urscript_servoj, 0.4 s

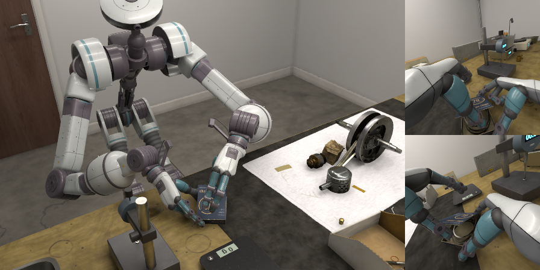R joints 61 29 -25 114 20 -66 89, 828 -107 13, 43 67 -61, 84 -54 0, 79, tips 24 -11 153, 22 121 155, 9 55 79. L joints 90 21 -43 89 64 -60 18, 861 -89 86, 0 -49 -87, -81 52 -29, 119, tips 21 14 152, 30 -130 154, 6 -130 154. Torso joints 354. Camera 1700 -566 875, -75 41 -51, 50 86 -4
servoj([1.0626, 0.5095, -0.4413, 1.9895, 0.3491, -1.1561, 1.5501]) # right
rq_move(86) # right
set_thumb([0.024, -0.011, 0.153]) # right
set_index([0.022, 0.121, 0.155]) # right
set_middle([0.009, 0.055, 0.079]) # right
servoj([1.5641, 0.3681, -0.7549, 1.5536, 1.1175, -1.0503, 0.3094]) # left
rq_move(0) # left
set_thumb([0.021, 0.014, 0.152]) # left
set_index([0.030, -0.130, 0.154]) # left
set_middle([0.006, -0.130, 0.154]) # left
set_torso([0.354])

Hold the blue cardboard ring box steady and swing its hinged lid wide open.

servoj([1.0626, 0.5074, -0.4436, 1.9852, 0.3511, -1.1573, 1.5499]) # right
rq_move(119) # right
set_thumb([0.022, -0.002, 0.155]) # right
set_index([0.021, 0.112, 0.156]) # right
set_middle([0.009, 0.056, 0.079]) # right
servoj([1.5666, 0.3656, -0.7429, 1.5554, 1.1246, -1.0188, 0.2670]) # left
set_thumb([0.022, 0.014, 0.151]) # left
